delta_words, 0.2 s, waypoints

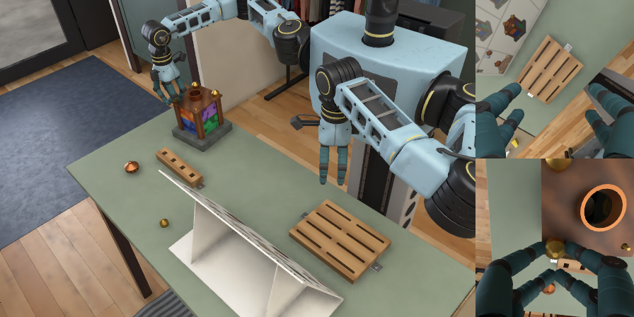R -285 729 1103, -1 100 -2, 79 0 -62, 19, tips 19 -17 131, 19 18 131, -19 6 127, -19 -6 127. L 150 644 664, 0 100 0, 18 0 98, 79, tips 19 48 131, 19 -48 131, -19 -48 131, -19 48 131. Base. Camera 895, -6 67 74, 100 10 0

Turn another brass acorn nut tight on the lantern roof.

R left 7 away 17 cw 61 close 14t500514494i500479492m500491495r500509495 L near 1 tipright 1 close 1t500500500i500500500m500499500r500501500 B500500500
